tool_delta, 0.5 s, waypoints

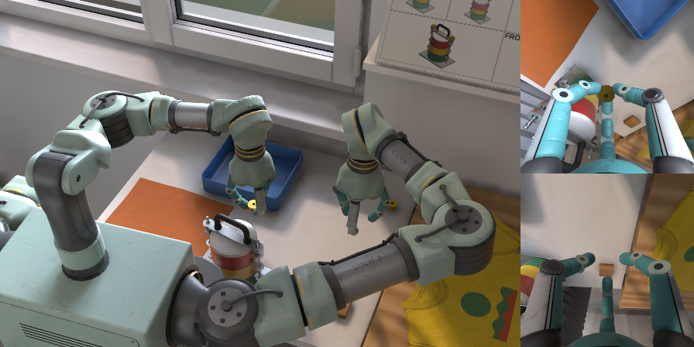R 153 1054 933, -1 100 -1, 64 -1 -77, 42, tips 0 -29 147, 25 15 147, -25 15 147. L -56 1078 1002, 1 100 0, 66 0 75, 20, tips 0 17 146, 17 -10 146, -15 -8 146. Base. Camera 1205, -3 70 71, 100 4 0

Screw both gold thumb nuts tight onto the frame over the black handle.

R618462557501501470499t500500500i500500500m500500500 L500500497500500500485t500490496i488508494m512506494 B500500500
